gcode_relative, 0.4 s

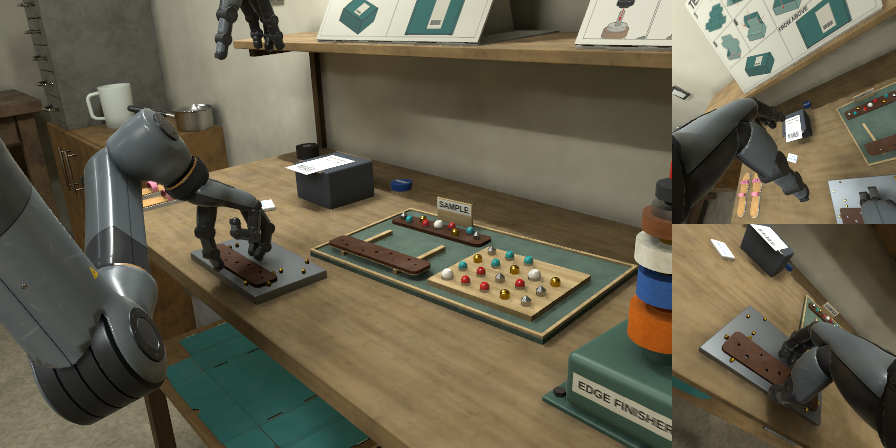R 494 -133 32, -2 -5 -100, 94 -33 0, 46, tips 16 16 123, 26 79 124, 6 78 125, -13 41 58. L 619 -94 324, 0 0 -100, -100 0 0, 96, tips 17 13 122, 29 -106 123, 6 -107 125, -18 -107 121. Camera -114 -773 392, 75 56 -35, 57 -82 -8

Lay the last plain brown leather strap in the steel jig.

T1 G91 G1 X11.9 Y-17.8 Z24.9 A0.0 B0.0 C0.5 S46.1
T1 M100 (index) 0.2 -1.5 0.0
T1 M100 (middle) 0.0 0.9 0.0
T1 M100 (ring) 0.1 -0.6 6.7
